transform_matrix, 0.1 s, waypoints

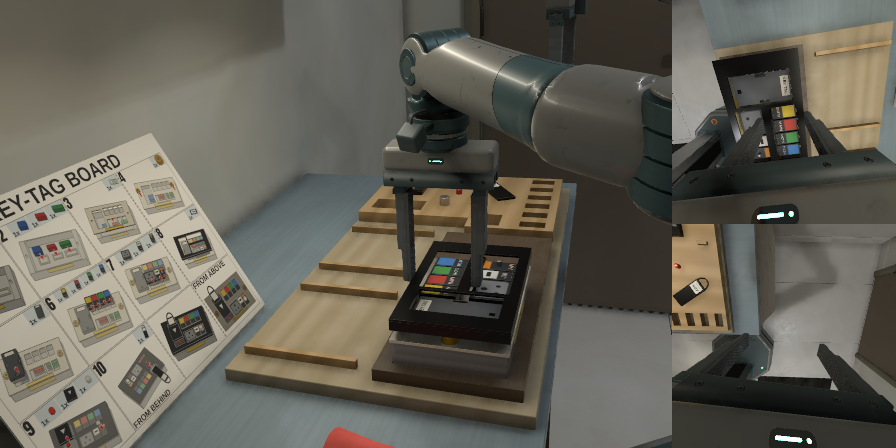R 476 -330 216, 0 0 -100, 0 -100 0, 128. L 471 453 101, 0 0 -100, 99 13 0, 74. Base. Camera 210 1177 469, 46 -81 -36, -88 -46 -7
right matrix: 1.000 -0.001 -0.002 0.476 -0.001 -1.000 -0.001 -0.330 -0.002 0.001 -1.000 0.216; gripper: 0.128
left matrix: -0.133 0.991 -0.001 0.471 0.991 0.133 -0.001 0.453 -0.001 -0.001 -1.000 0.101; gripper: 0.074
base: 0.000 0.000 0.000

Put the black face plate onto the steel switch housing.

right matrix: 1.000 -0.001 -0.001 0.476 -0.001 -1.000 -0.001 -0.331 -0.001 0.001 -1.000 0.216
left matrix: -0.121 0.993 0.000 0.470 0.993 0.121 -0.001 0.453 -0.001 -0.001 -1.000 0.098; gripper: 0.060
